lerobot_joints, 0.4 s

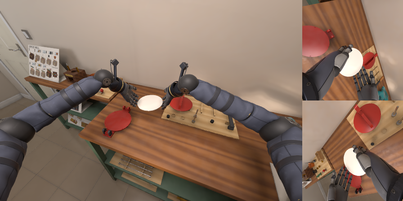R joints 72 34 -67 104 61 -66 159, 611 -9 206, 36 89 -29, 38 -43 -82, 28, tips 55 104 74, 27 143 97, 4 151 103, -18 145 97, -40 123 85. L joints 73 38 -66 95 81 -60 129, 617 33 205, 11 -95 -29, -49 -30 82, 30, tips 56 -104 74, 27 -143 97, 4 -154 102, -18 -146 96, -40 -123 85. Torso joints 701. Base. Head 0 40. Camera 135 0 562, 76 0 -65, 0 -100 0
{"right_j1.pos": 72.3, "right_j2.pos": 34.5, "right_j3.pos": -67.1, "right_j4.pos": 103.6, "right_j5.pos": 60.8, "right_j6.pos": -65.6, "right_j7.pos": 159.3, "right_grip.pos": 30, "right_thumb_x.pos": 55.2, "right_thumb_y.pos": 103.8, "right_thumb_z.pos": 74.5, "right_index_x.pos": 26.8, "right_index_y.pos": 143.3, "right_index_z.pos": 97.1, "right_middle_x.pos": 4.3, "right_middle_y.pos": 151.3, "right_middle_z.pos": 103.4, "right_ring_x.pos": -17.5, "right_ring_y.pos": 144.6, "right_ring_z.pos": 97.0, "right_little_x.pos": -40.3, "right_little_y.pos": 123.2, "right_little_z.pos": 84.7, "left_j1.pos": 73.2, "left_j2.pos": 38.1, "left_j3.pos": -66.4, "left_j4.pos": 94.8, "left_j5.pos": 80.9, "left_j6.pos": -60.3, "left_j7.pos": 129.4, "left_grip.pos": 31, "left_thumb_x.pos": 56.0, "left_thumb_y.pos": -103.8, "left_thumb_z.pos": 74.3, "left_index_x.pos": 26.8, "left_index_y.pos": -143.0, "left_index_z.pos": 96.9, "left_middle_x.pos": 4.2, "left_middle_y.pos": -154.1, "left_middle_z.pos": 101.6, "left_ring_x.pos": -17.5, "left_ring_y.pos": -145.8, "left_ring_z.pos": 96.4, "left_little_x.pos": -39.8, "left_little_y.pos": -123.0, "left_little_z.pos": 85.0, "t1.pos": 700.6, "forward.pos": 0.0, "left.pos": 0.0, "turn_left.pos": 0.0, "pan.pos": 0.0, "tilt.pos": 40.2}

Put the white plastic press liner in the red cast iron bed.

{"right_j1.pos": 72.2, "right_j2.pos": 34.4, "right_j3.pos": -67.0, "right_j4.pos": 103.5, "right_j5.pos": 60.8, "right_j6.pos": -65.1, "right_j7.pos": 159.2, "right_grip.pos": 29, "right_thumb_x.pos": 55.3, "right_thumb_y.pos": 103.8, "right_thumb_z.pos": 74.5, "right_index_x.pos": 26.8, "right_index_y.pos": 143.4, "right_index_z.pos": 96.9, "right_middle_x.pos": 4.3, "right_middle_y.pos": 148.8, "right_middle_z.pos": 106.3, "right_ring_x.pos": -17.4, "right_ring_y.pos": 144.7, "right_ring_z.pos": 97.1, "right_little_x.pos": -40.3, "right_little_y.pos": 122.9, "right_little_z.pos": 84.2, "left_j1.pos": 73.0, "left_j2.pos": 38.1, "left_j3.pos": -66.2, "left_j4.pos": 94.8, "left_j5.pos": 81.2, "left_j6.pos": -59.9, "left_j7.pos": 129.2, "left_grip.pos": 27, "left_thumb_x.pos": 55.4, "left_thumb_y.pos": -103.7, "left_thumb_z.pos": 75.0, "left_index_x.pos": 26.9, "left_index_y.pos": -143.0, "left_index_z.pos": 96.9, "left_middle_x.pos": 4.3, "left_middle_y.pos": -150.3, "left_middle_z.pos": 105.6, "left_ring_x.pos": -17.3, "left_ring_y.pos": -145.3, "left_ring_z.pos": 96.8, "left_little_x.pos": -40.1, "left_little_y.pos": -123.0, "left_little_z.pos": 84.7, "t1.pos": 700.7, "forward.pos": 0.0, "left.pos": 0.0, "turn_left.pos": 0.9, "pan.pos": -0.1, "tilt.pos": 40.2}
